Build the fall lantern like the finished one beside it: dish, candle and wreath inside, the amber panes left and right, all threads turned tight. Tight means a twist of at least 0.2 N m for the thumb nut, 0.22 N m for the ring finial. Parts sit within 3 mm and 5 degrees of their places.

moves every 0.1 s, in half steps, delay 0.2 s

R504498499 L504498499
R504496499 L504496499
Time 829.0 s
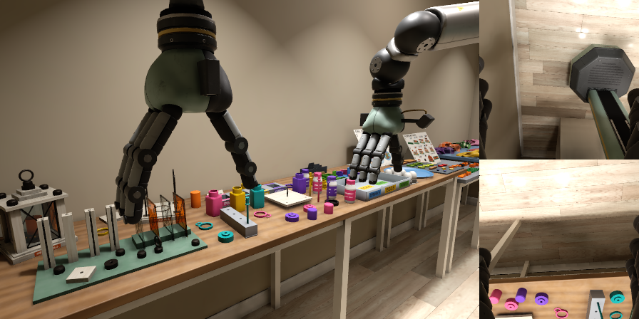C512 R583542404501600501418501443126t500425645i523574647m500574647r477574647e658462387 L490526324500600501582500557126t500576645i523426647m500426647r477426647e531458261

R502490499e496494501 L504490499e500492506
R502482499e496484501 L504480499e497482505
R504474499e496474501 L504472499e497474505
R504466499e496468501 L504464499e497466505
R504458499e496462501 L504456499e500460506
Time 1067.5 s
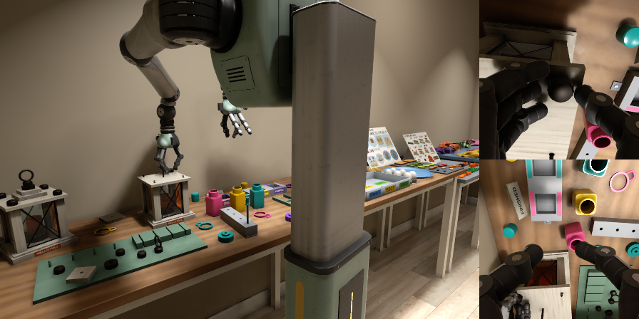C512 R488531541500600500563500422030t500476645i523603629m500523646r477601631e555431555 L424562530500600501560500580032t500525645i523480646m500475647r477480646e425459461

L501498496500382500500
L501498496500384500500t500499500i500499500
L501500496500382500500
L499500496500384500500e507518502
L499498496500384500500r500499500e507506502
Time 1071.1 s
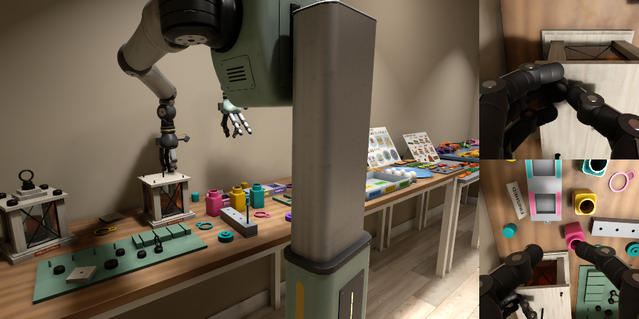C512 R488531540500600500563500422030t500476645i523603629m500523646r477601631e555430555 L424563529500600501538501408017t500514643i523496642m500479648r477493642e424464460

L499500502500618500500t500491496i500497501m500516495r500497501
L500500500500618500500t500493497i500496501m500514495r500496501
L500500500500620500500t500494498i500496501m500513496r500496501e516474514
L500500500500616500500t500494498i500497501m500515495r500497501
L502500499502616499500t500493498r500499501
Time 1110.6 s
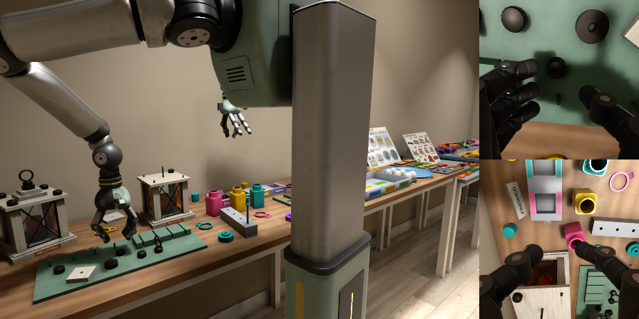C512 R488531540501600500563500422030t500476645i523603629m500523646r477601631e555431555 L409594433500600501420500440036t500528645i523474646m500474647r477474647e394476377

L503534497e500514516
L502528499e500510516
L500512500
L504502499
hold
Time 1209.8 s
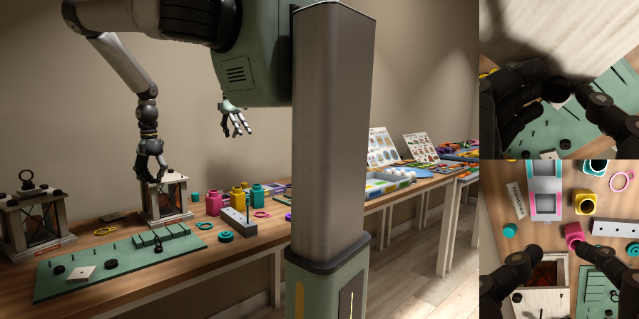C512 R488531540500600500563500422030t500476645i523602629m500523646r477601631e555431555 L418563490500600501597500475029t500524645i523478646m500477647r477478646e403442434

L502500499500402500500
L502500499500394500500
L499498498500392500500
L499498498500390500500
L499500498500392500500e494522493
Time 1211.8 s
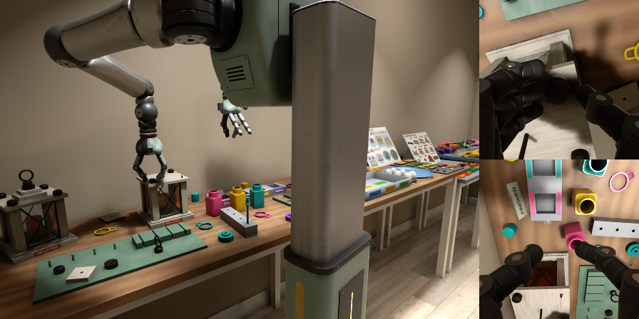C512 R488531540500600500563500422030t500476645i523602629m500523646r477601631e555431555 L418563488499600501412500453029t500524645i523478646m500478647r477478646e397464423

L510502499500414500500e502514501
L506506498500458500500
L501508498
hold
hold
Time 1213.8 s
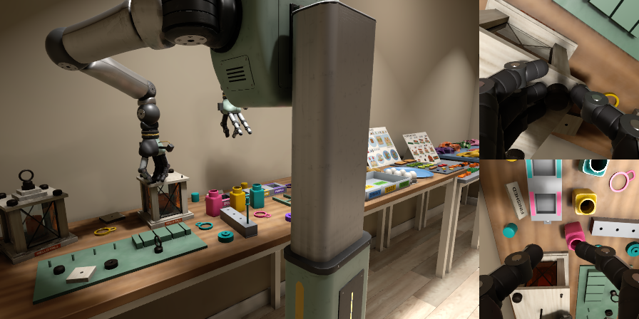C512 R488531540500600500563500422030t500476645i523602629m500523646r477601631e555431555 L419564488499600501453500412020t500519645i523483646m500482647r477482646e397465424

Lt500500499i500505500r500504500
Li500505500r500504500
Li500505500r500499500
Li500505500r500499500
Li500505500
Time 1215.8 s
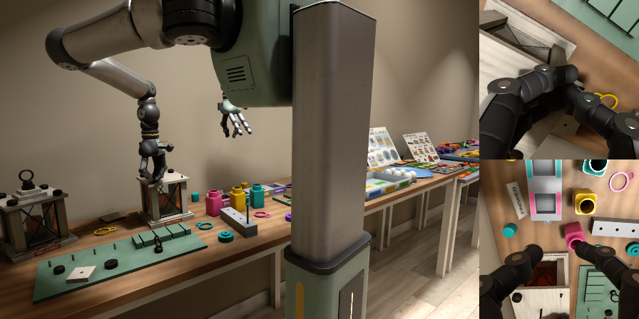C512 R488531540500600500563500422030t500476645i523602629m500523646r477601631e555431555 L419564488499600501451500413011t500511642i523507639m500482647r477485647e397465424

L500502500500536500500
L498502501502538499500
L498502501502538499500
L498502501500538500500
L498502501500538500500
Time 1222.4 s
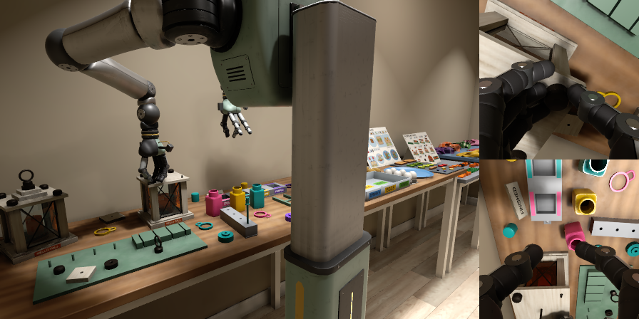C512 R488531540500600500563500422030t500476645i523602629m500523646r477601631e555431555 L419564488500600501451500413019t500517646i523488647m500481647r477485647e397466424

Li500505500
Lt500493498i500502499m500503499r500503499
Lt500481492i500507496m500510497r500509497
Lt500471484i500512493m500516494r500516494
Lt500470482i500513493m500517493r500518492
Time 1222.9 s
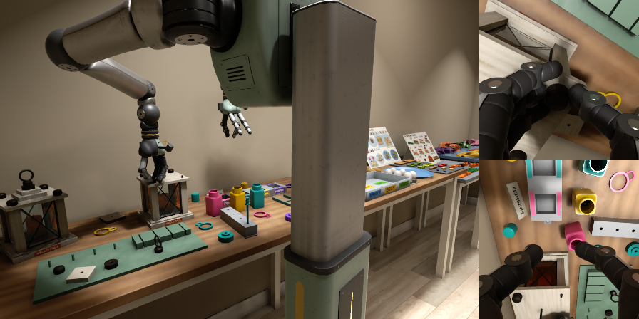C512 R488531540500600500563500422030t500476645i523602629m500523646r477601631e555431555 L419564488500600501451500413018t500517645i523494646m500481646r477485646e397466424

Li500510495m500518493r500519492
Lt500474485i500505498r500520491
Lt500476487m500519493r500521491
Lt500477487
hold
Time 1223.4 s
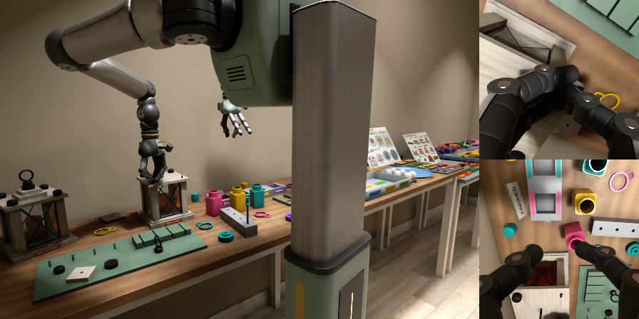C512 R488531540500600500563500422030t500476645i523602629m500523646r477601631e555431555 L419564488500600500451500413010t500510642i523508639m500482646r477485647e397466424

hold
L501502502502514499500e501494504
L500502500502530499500
L498502501502536501500t500477488i500499500m500519492r500522490
L498502501501538502500
L499502502500538500500
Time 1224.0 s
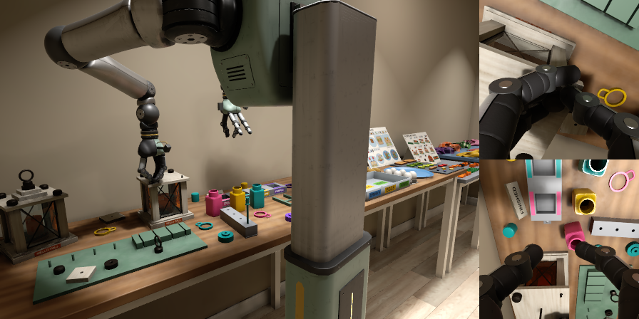C512 R488531540500600500563500422030t500476645i523602629m500523646r477601631e555431555 L419564487499600501437500422009t500510642i523508639m500483646r477485647e397465423

L499502502502538499500t500479489m500519492
L499502502502538499500
L501502502502538499500
L501502502500526500500m500520491r500520490
hold
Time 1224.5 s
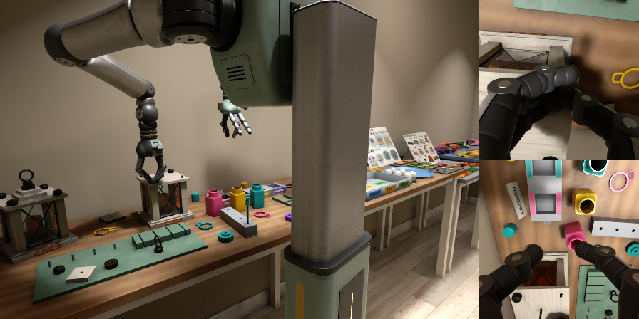C512 R488531540500600500563500422030t500476645i523602629m500523646r477601631e555431555 L418564487499600501415500447009t500509642i523507639m500482646r477485647e397463424

Lt500481490m500521491
hold
L504504501501506498500
L502504501501518498500
L502502501502530499500
L502502501502524499500e501492504
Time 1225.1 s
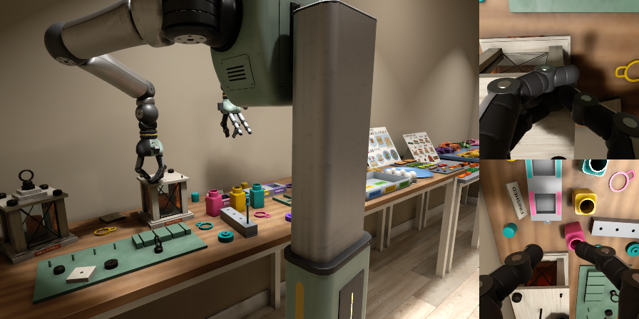C512 R488531540500600500563500422030t500476645i523602629m500523646r477601631e555431555 L418564487499600500413499451009t500509641i523507639m500482646r477485647e397463424

Lt500482491r500521490
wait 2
Lt500491496m500511496r500511495
Lt500499500m500501500r500499500
Lt500501500i500499500m500499500
hold
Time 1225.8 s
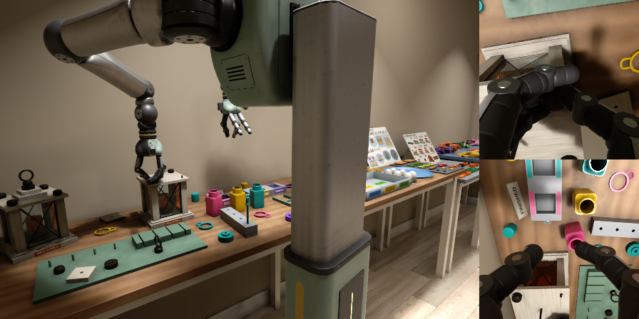C512 R488531540500600500563500422030t500476645i523602629m500523646r477601631e555431555 L418564487499600501408499462011t500510642i523507639m500481647r477484647e397461424

Lt500501500i500498501m500499500r500500499
Lr500500499
L503504503500502500500t500505500i500494501m500495500r500496499
Lt500512502i500482505m500493500r500493500
Lt500516503i500479505m500494500r500492500
Lt500517503i500478505m500497500r500496500
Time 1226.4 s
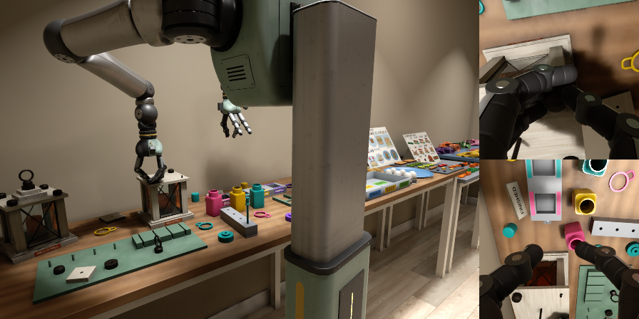C512 R488531540500600500563500422030t500476645i523602629m500523646r477601631e555431555 L418564487499600501407500463017t500512641i523504640m500478647r477481646e397461424

L501500498t500509502i500485503r500499500
Lt500502501i500491502
Lt500497500i500495501m500498500
Lt500497500
Lm500498500
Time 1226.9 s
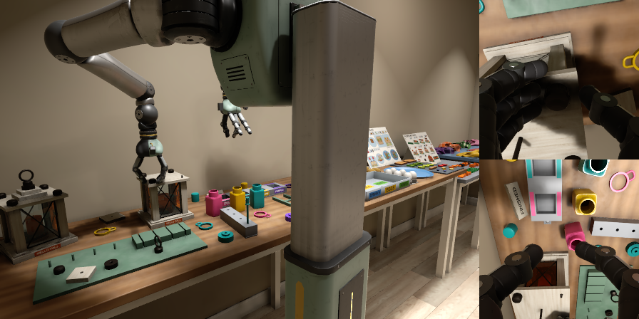C512 R488531540500600500563500422030t500476645i523602629m500523646r477601631e555431555 L418564488499600501407500463035t500527645i523479646m500475646r477476646e397461424

hold
Lm500498501
L501486496t500503501i500496501m500495501r500497501
L500464494m500494501
L489456474500502500500t500502500i500497500m500498500
L469470436500506500500m500502500r500499500
L453494407500508500500m500504500
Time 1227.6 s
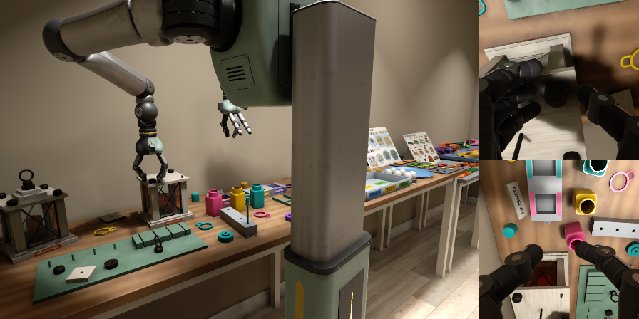C512 R488531541500600500563500422030t500476645i523602629m500523646r477601631e555431555 L418560487499600501407500464040t500527645i523475647m500470647r477474647e396458421

L448518394500510500500m500504500
L448534394500512500500e486508407
L448546396500512500500e493508409
L451546401500510500500
L451548399500510500500
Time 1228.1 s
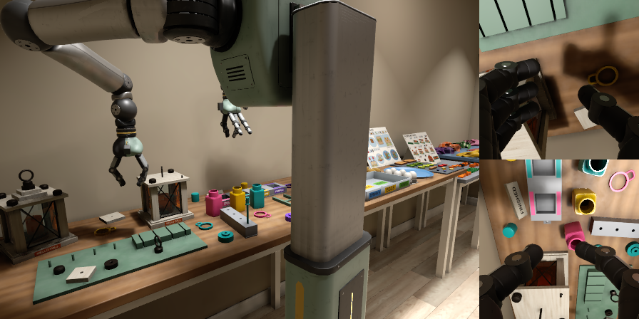C512 R488531540501600500563500422030t500476645i523602629m500523646r477601631e555431555 L405563462499600501404500472036t500527645i523474646m500474647r477474647e391459394

L451548399500510500500
L451548399500510500500
L451548399500510500500
L450548397501510502500
L454546402501512502500
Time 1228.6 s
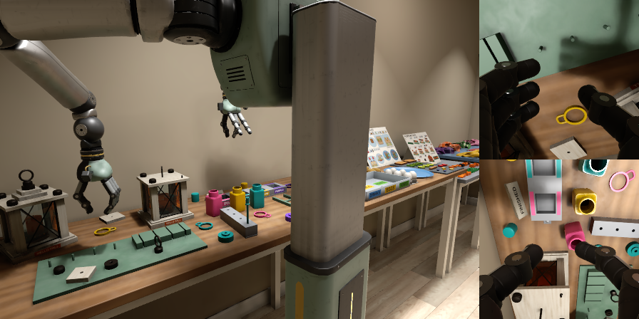C512 R488531540500600500563500422030t500476645i523602629m500523646r477601631e555431555 L391576435500600501402500481036t500527645i523474646m500474647r477474647e394463371

L458546410498510501500
L467542430498508501500
L481538459
L494528483501502502500
L501514496
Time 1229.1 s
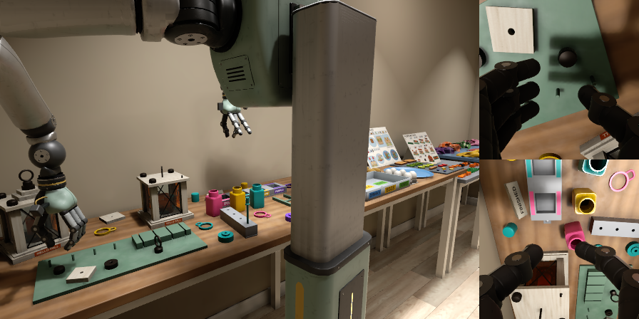C512 R488530540501600500563500422030t500476645i523602629m500523646r477601631e555431555 L379589412500600501401500490036t500527645i523474646m500474647r477474647e397466360

hold
hold
hold
hold
hold
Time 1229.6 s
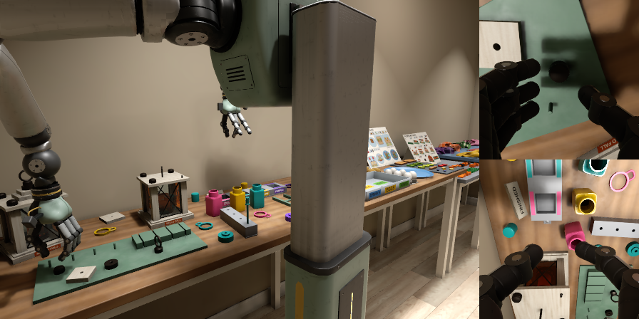C512 R488531540501600500563500422030t500476645i523602629m500523646r477601631e555431555 L378592411499600501400499490036t500527645i523474646m500474647r477474647e397467361

L504496501
hold
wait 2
L502512499
L501528502
L502536501
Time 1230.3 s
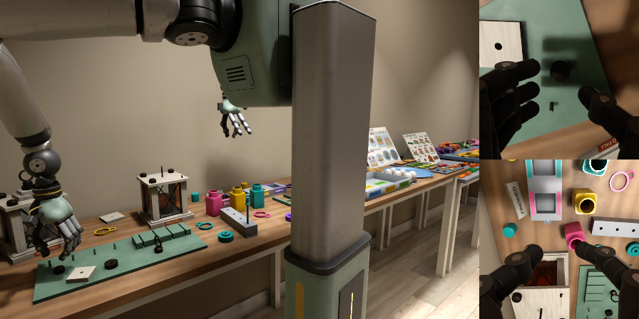C512 R488531540501600500563500422030t500476645i523602629m500523646r477601631e555431555 L379592412499600501400499490036t500527645i523474646m500474647r477474647e397467361

L502536499
L502532499
L502526499
L502514499
hold
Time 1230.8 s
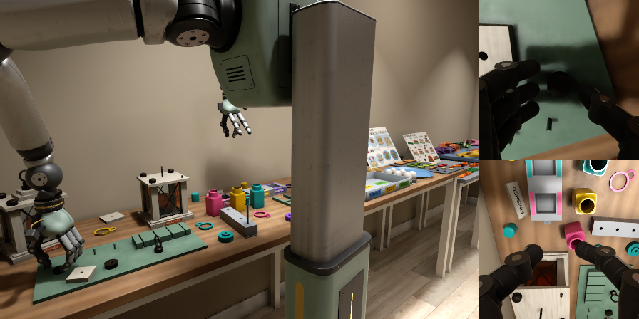C512 R488531540501600500563500422030t500476645i523602629m500523646r477601631e555431555 L378602412499600501400499490036t500527645i523474646m500474647r477474647e396472366

hold
Lt500499500i500501500m500503499r500503499
Lt500495500i500505500m500506499r500506499
Lm500506500r500506500
Lt500495500
Lt500495500i500505500m500504500r500504500
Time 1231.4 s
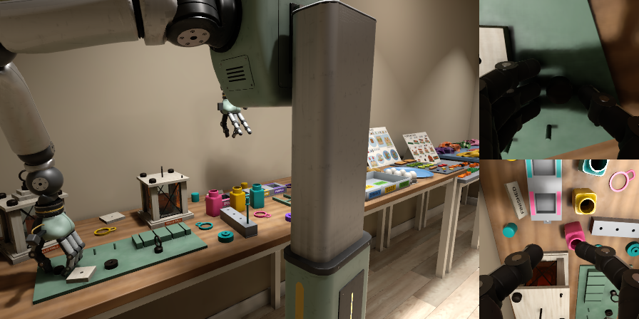C512 R488531540501600500563500422030t500476645i523602629m500523646r477601631e555431555 L378603412499600501400499490033t500526645i523475646m500476646r477476646e396473367

Lt500495500i500505500m500504500r500504500
Lt500499500i500499500m500501500r500501500
Lt500495498i500501499m500503499r500503499
Lt500490496i500503499m500507498r500505498
Lt500486495i500507498m500509497r500507498
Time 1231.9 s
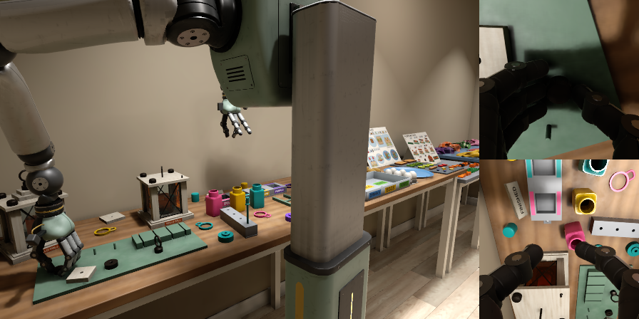C512 R488531540501600500563500422030t500476645i523602629m500523646r477601631e555431555 L378603412499600501400499490023t500521645i523481646m500480647r477482647e396473367

L502494501
L502476501i500505499m500512497r500504499
L504452501m500514496
L508428506500498500500t500492498r500502500
L515414519500490500500t500494498m500512496r500501500
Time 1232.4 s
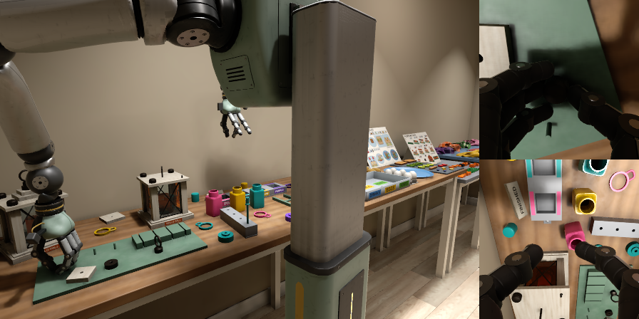C512 R488531540501600500563500422030t500476645i523602629m500523646r477601631e555431555 L378600412499600501400499490020t500515643i523487645m500478648r477489645e397470364

L533422547500470500500t500496499i500499501m500511497r500499501
L551438576499448498500t500498500i500498501m500510497r500498501
L558452588499440498500t500499500i500497501m500509497r500497501e481494553
L560454594500440500500t500501500i500497501m500508498r500497501
L561454590498442501500i500497501r500497501
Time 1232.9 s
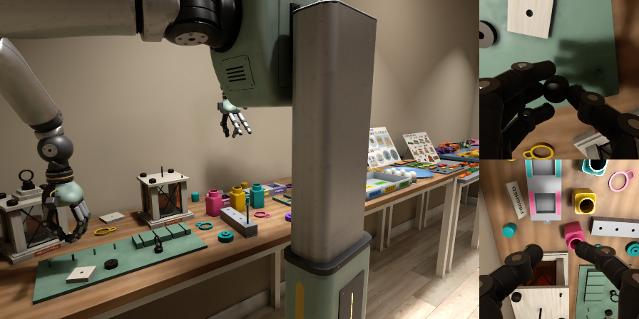C512 R488530540501600500563500422030t500476645i523602629m500523646r477601631e555431555 L386581424499600501407500464020t500516644i523487645m500479648r477489645e396465365

L560454588500442500500
L563454589500440500500m500507498
L563454589499438498500t500496499e488496588
L561454590499438498500t500495499i500501500m500507498r500501500e492490597
L558456588500440500500
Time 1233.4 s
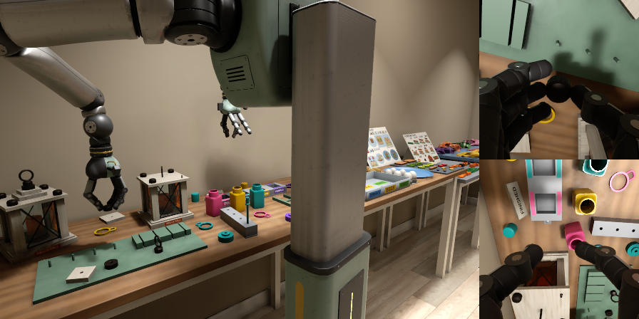C512 R488531540501600500563500422030t500476645i523602629m500523646r477601631e555431555 L402569448499600501439500420021t500520645i523484646m500481647r477486646e392465385

L561458590500442500500e503486600
L561460592500440500500e510468609
L561468592500440500500t500496499i500499500m500506498e518462615
Re496500499 L564476595502438499500t500497499r500499500e528468615
L564488593500438500500t500498499m500505498e537482610
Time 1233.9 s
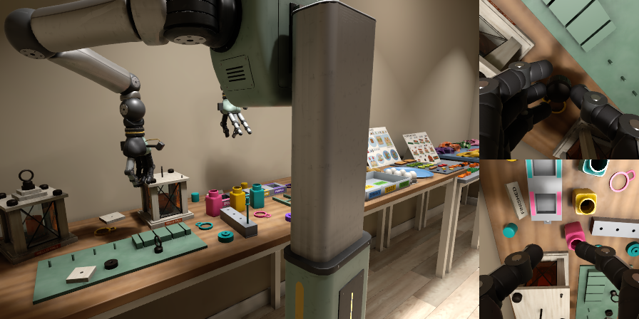C512 R488531540501600500563500422030t500476645i523602629m500523646r477601631e555431555 L418558472499600500490500400020t500519645i523485646m500481647r477487646e393459413

L562494595502436499500i500499500m500505499r500498500e542500605
L560502588500444500500i500499500m500504499
L551500578502454499500t500496499m500505499r500499500
L539504554502464499500t500494499i500501500m500506499r500501500
L523502533502476499500t500493498m500507498r500502499
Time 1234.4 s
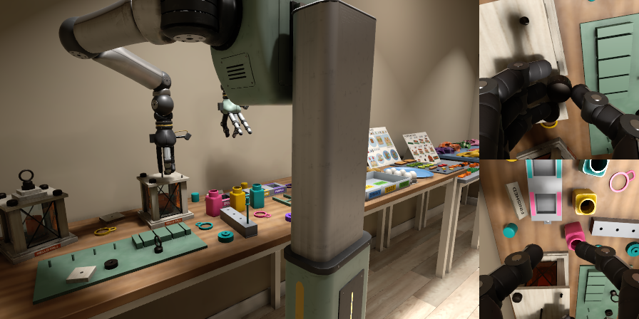C512 R488531541500600500563500422030t500476645i523602629m500523646r477601631e555430555 L434556498500600500543500410021t500520645i523484646m500481647r477485646e404459439

L512500515500488500500
L505498505t500495499m500507498r500501500
L502498499502500501500t500497499m500506498
Lt500498499i500499500r500499501
Lt500498499m500505498
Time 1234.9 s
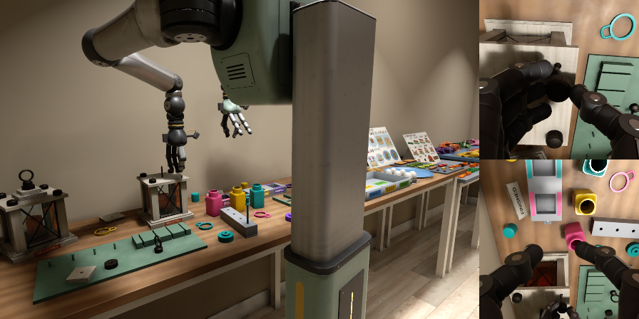C512 R489531540500600500563500422030t500476645i523602629m500523646r477601631e555430555 L439557505500600500557500418020t500519645i523485646m500481648r477487645e408461444

L499498498500500500500t500498499
Lm500504499r500499500
L501500498500498500500
L506506500500486500500m500505499
L510512506500474500500t500496499
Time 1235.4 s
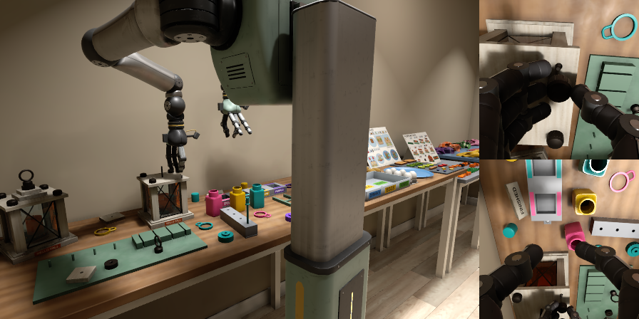C512 R488531541500600500563500422030t500476645i523602629m500523646r477601631e555430555 L439557505500600501557501418021t500520645i523484646m500481647r477486646e408461443

L510514508500474500500r500501500
L507512504500480500500
L504510501
L501510498
L499510496t500497499
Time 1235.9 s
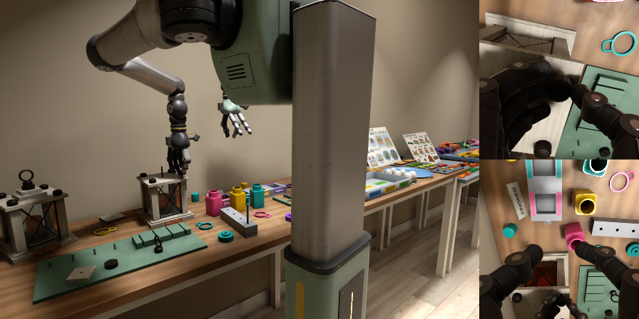C512 R489531541500600500563500422030t500476645i523602629m500523646r477601631e555430555 L441561507500600501571501430021t500519645i523484646m500481647r477486646e410464446

L499510496r500499500
Lt500498499
L499502496500498500500m500504499
L499502496t500497499
Lt500495499i500501500m500506498r500501500
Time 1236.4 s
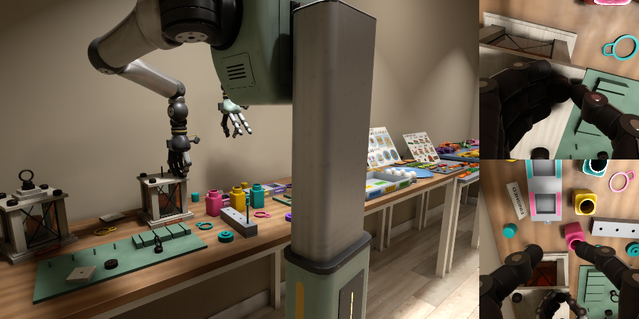C512 R489531540500600500563500422030t500476645i523602629m500523646r477601631e555430555 L441563507500600501571501430021t500520645i523484646m500481647r477486646e410466446

L499502496500508500500t500493498i500502499m500507498r500502499
L501500498500548500500t500487496i500505499m500510497r500505499
L501498498500590500500t500483494i500507498m500512496r500507498e504476509
L499498498500610500500t500484494
L499498498500616500500t500486495i500503499r500503499e507470513
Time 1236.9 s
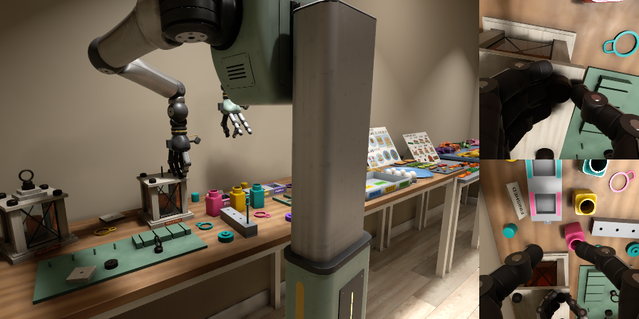C512 R489531540500600500563500422030t500476645i523602629m500523646r477601631e555430555 L441563507500600501554501416019t500518645i523486645m500481647r477488645e410463446

L500500500502614499500t500490496i500499500m500511496r500499500
L498500501502616499500t500493498i500497501m500510497e507466513
L500498500500616500500t500495498m500509497r500497501
L500498500500614500500i500497501r500497501
L500500500500616500500t500495499e514466515
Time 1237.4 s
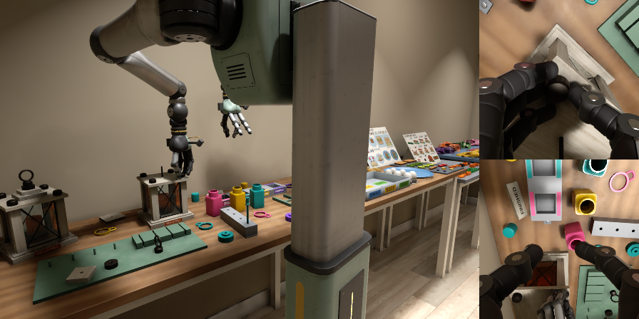C512 R488531540500600500563500422030t500476645i523602629m500523646r477601631e555430555 L441563507499600501453500412019t500517645i523489645m500480647r477491645e412455449

L500500500502614499500t500495498m500510497
L500498500502616499500t500493498m500511497
L500498500500614500500r500501500
L500500500500612500500i500501500
L502500499500614500500e513484511
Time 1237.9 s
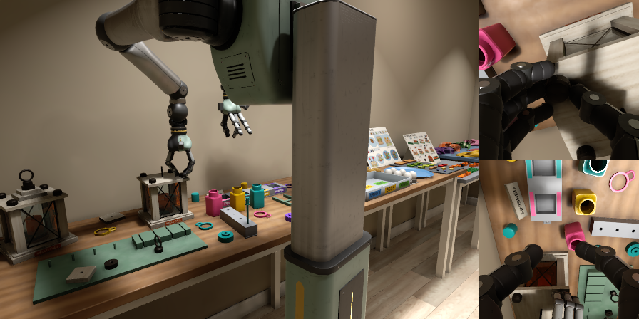C512 R489531540500600500563500422030t500476645i523602629m500523646r477601631e555430555 L441563507499600501400499499020t500518645i523487645m500480647r477488645e416446452

L501500498500612500500t500494498m500510497e505498505
L501500498500614500500e503502503
L501500498500616500500t500495498i500499500m500509497r500499500e503502503
L501498498500614500500e501506502
L501500498500614500500t500496498e503502503
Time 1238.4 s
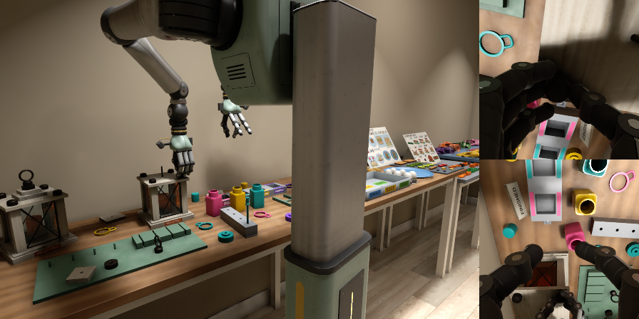C512 R488531541500600500563500422030t500476645i523602629m500523646r477601631e555430555 L441563508500600501450499587020t500517645i523488645m500480648r477489645e417444454

L501500498500614500500t500496499m500511497e503502503
L501498498500614500500t500495499e503504503
L501500496500614500500t500493498i500501500m500512496r500501500e503504503
L501500498502614499500t500492497e500500500
L499500496502614499500m500512496e500502500
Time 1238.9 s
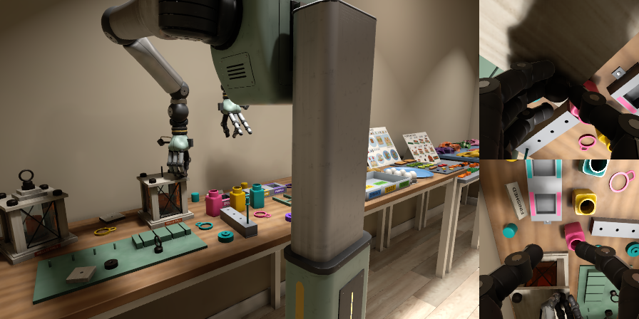C512 R489531540500600500563500422030t500476645i523602629m500523646r477601631e555430555 L441563508500600500550500586020t500518645i523487645m500480648r477488645e418444454

L499500496500612500500t500493498m500511497e503502503
L499500496500614500500t500494499e503504503
L499500496500614500500
L499500496501606502500t500495498m500510497r500499500
L499500498501568502500t500495498i500499500m500509497
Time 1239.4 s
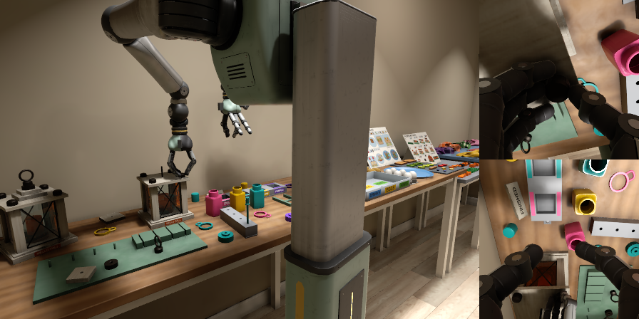C512 R489531540500600500563500422030t500476645i523602629m500523646r477601631e555430555 L441563507500600501600500498020t500518645i523488645m500480648r477489645e418442454

Lt500496498
Lt500496499
Lt500494498m500510496
Lt500495499m500508498
L499498498500504500500t500498499m500502499
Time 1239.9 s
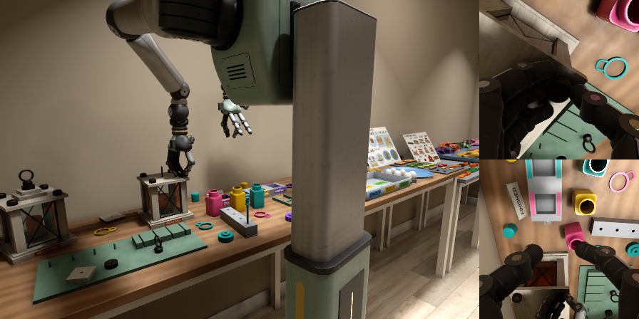C512 R489531541500600500563500422030t500476645i523602629m500523646r477601631e555430555 L441563507499600500591501458020t500519645i523487645m500481647r477489645e420440455

L499498498500506500500t500501500m500499500
L498500499502508499500i500499500m500499500r500499500
L498498499502500499500t500501500m500499500r500498500
L499498498500458500500t500501500i500498500m500499500
L499498498500414500500t500503500i500496500m500496500r500496500
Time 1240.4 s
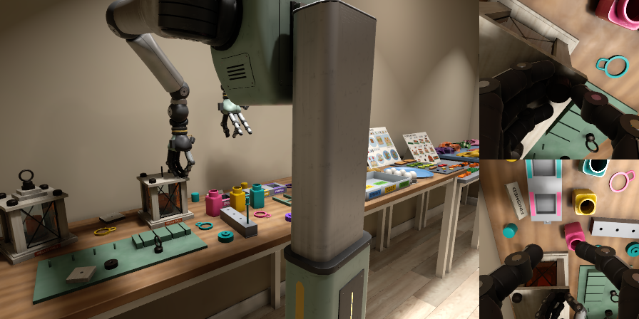C512 R489531541500600500563500422030t500476645i523602629m500523646r477601631e555430555 L441563507500600501589501454023t500520645i523486645m500480647r477488645e420440455

L499498498500392500500t500505500i500493501m500496500r500492501
L499498496500388500500i500493501m500497500r500492501
L501500496500388500500t500502500m500499500r500493501
L501498496500388500500i500497500m500501499
L503498497500388500500i500498500m500501499
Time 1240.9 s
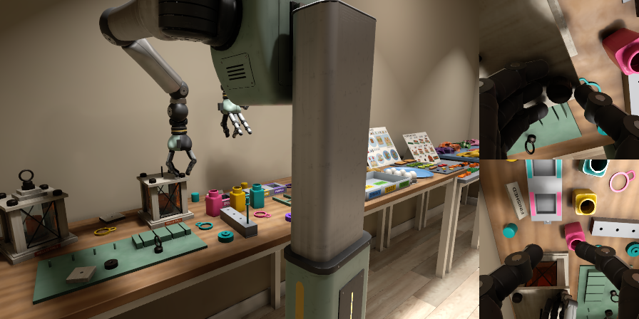C512 R488531541500600500563500422030t500476645i523602629m500523646r477601631e555430555 L441562508500600501593500536031t500525645i523480646m500476647r477481646e415448452

L501498498500390500500
L501500496500388500500r500499500
L499500496500386500500
L499500498501388502500
L499498498501390502500
